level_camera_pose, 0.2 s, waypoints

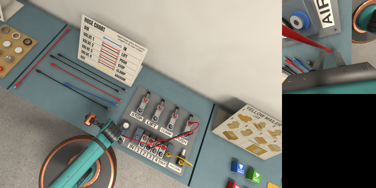R -54 928 78, -15 97 18, -48 8 -87, 33. Base. Camera 961, 16 94 31, 99 -17 0
R487732269485597518452508413033 B500500500

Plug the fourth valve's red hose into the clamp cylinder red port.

R487733269486597517451509413033
